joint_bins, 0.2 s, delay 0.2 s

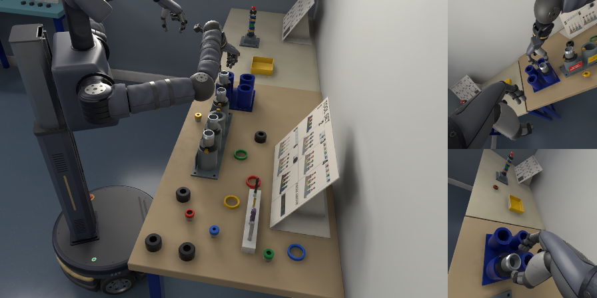R joints 91 2 -76 72 63 -76 40, 605 122 190, -1 -1 -100, 87 50 -1, 48, tips 15 16 124, 24 78 125, 7 78 125, -10 40 66, -21 39 60. L joints -28 103 63 123 101 -80 31, 420 301 302, 0 0 -100, -96 26 0, 46, tips 15 -16 124, 24 -77 125, 6 -78 125, -10 -40 66, -21 -39 59. Torso joints 599. Base. Camera 107 -1230 937, 28 71 -65, 95 -31 6

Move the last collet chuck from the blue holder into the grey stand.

128 128 128 128 128 128 128 126 128 128 128 128 128 128 128 128 128 128 128 128 128 128 128 128 129 128 128 128 128 128 124 128 128 128 128 128 128 128 128 128 128 128 128 128 128 128 128 128 128 128
